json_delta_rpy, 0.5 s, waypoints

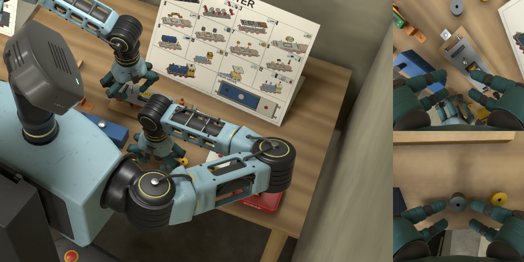R 314 -93 5, 0 -1 -100, 16 -99 1, 36, tips 19 -26 110, 19 26 111, -19 25 110, -19 -26 110. L 408 48 95, 1 -3 -100, 85 -53 2, 33, tips 19 25 109, 19 -25 109, -19 -24 109, -19 24 109. Base. Camera -388 -540 1459, 48 24 -84, 52 -85 6

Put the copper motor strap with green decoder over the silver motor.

{"right": {"position": {"x": -0.7, "y": -0.4, "z": -7.4}, "rotation": {"roll": 0.1, "pitch": -0.1, "yaw": 0.0}, "thumb": {"thumb_x": 0.0, "thumb_y": -1.1, "thumb_z": 0.1}, "index": {"index_x": 0.0, "index_y": 0.3, "index_z": 0.2}, "middle": {"middle_x": 0.0, "middle_y": 0.0, "middle_z": 0.4}, "ring": {"ring_x": 0.0, "ring_y": 0.5, "ring_z": -0.1}}, "left": {"position": {"x": -33.6, "y": 70.3, "z": -11.5}, "rotation": {"roll": 1.7, "pitch": -0.6, "yaw": -61.7}, "grip": 0.29, "thumb": {"thumb_x": 0.0, "thumb_y": -0.2, "thumb_z": -0.1}, "index": {"index_x": 0.0, "index_y": 0.1, "index_z": 0.1}, "middle": {"middle_x": 0.0, "middle_y": 0.0, "middle_z": -0.2}, "ring": {"ring_x": 0.0, "ring_y": -0.6, "ring_z": 0.1}}, "base": {"forward": 0.2, "left": 0.0, "turn_left": 0.0}}
